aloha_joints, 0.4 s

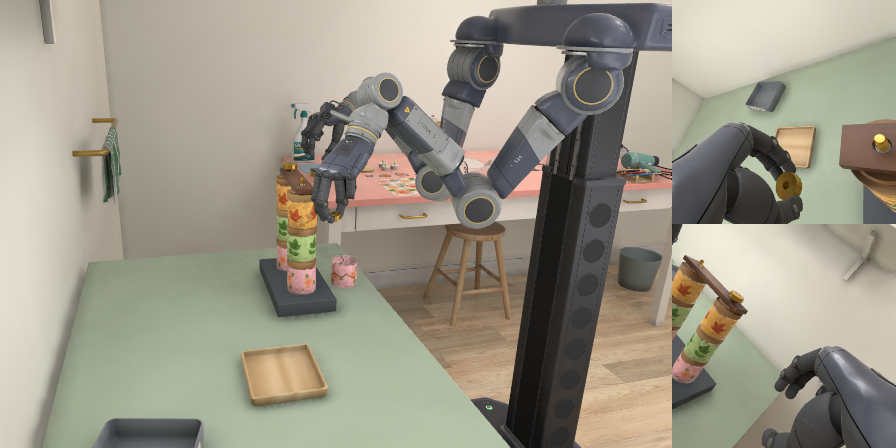R joints -12 22 55 119 39 -99 -50, 465 -269 1045, 40 18 -90, 83 36 43, 40, tips 15 19 124, 24 74 125, 6 74 125, -10 40 66, -22 39 59. L joints -30 40 18 93 -40 -101 32, 546 152 1025, 0 0 -100, -80 -60 0, 21, tips 15 -28 124, 24 -64 125, 6 -65 125, -10 -42 56, -22 -41 51. Torso joints 643. Base. Camera 838 1118 1344, -28 -91 -32, -96 28 3
[-0.527, 0.699, 0.311, 1.632, -0.695, -1.768, 0.551, 0.22, 0.015, -0.028, 0.124, 0.024, -0.064, 0.125, 0.006, -0.065, 0.125, -0.010, -0.042, 0.056, -0.022, -0.041, 0.051, -0.211, 0.377, 0.954, 2.071, 0.688, -1.734, -0.880, 0.42, 0.015, 0.019, 0.124, 0.024, 0.074, 0.125, 0.006, 0.074, 0.125, -0.010, 0.040, 0.066, -0.022, 0.039, 0.059, 0.643, 0.000, 0.000, 0.000]

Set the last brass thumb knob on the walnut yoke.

[-0.670, 1.049, 0.341, 1.273, -1.015, -1.910, 0.861, 0.07, 0.016, -0.041, 0.121, 0.023, -0.058, 0.123, 0.006, -0.059, 0.123, -0.010, -0.041, 0.057, -0.021, -0.042, 0.051, -0.207, 0.382, 0.952, 2.073, 0.687, -1.741, -0.878, 0.42, 0.015, 0.019, 0.124, 0.024, 0.074, 0.125, 0.006, 0.074, 0.125, -0.010, 0.040, 0.066, -0.021, 0.039, 0.059, 0.641, 0.000, 0.000, 0.000]
